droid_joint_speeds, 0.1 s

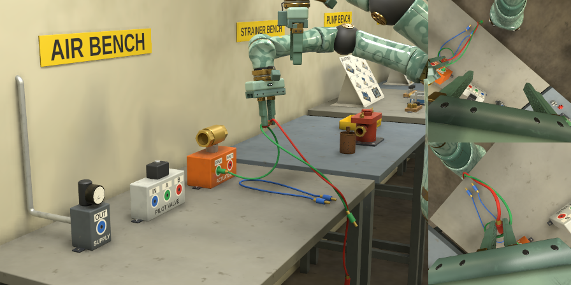R joints 118 38 -115 76 -94 103 -124, 542 -256 1097, -9 11 -99, 82 57 -2, 14. L joints 136 -1 -105 54 -94 128 -171, 482 -3 1304, 0 0 -100, 0 100 0, 110. Torso joints 359. Base. Camera 584 1553 1434, 6 -97 -22, -100 -6 -1

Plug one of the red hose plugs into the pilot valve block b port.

[-0.34, -0.54, 0.19, -0.83, 0.16, -0.11, 0.46, 1.00, 0.01, 0.00, 0.01, 0.01, 0.00, 0.00, 0.01, 0.00, 0.000, 0.000, 0.000, 0.00]
